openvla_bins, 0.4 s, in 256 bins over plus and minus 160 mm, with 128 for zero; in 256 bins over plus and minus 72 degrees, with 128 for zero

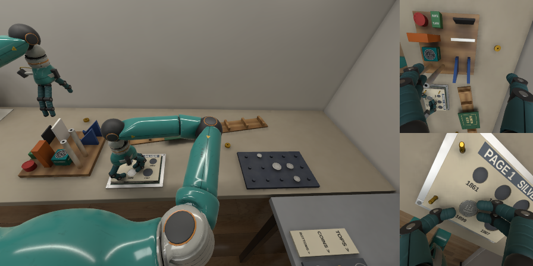R -276 160 721, -4 72 69, 75 -44 50, 34, tips 0 -26 130, 12 25 131, -12 25 131. L -554 -126 717, -6 73 68, -6 -68 73, 126, tips 0 83 140, 12 -82 142, -12 -82 142. Base. Camera 651, 6 -73 -68

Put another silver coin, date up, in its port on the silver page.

141 119 120 128 129 129 55 128 131 128 128 127 128 128 127 128 128 128 128 128 128 128 254 128 128 128 128 128 128 128 128 128 128 128 128
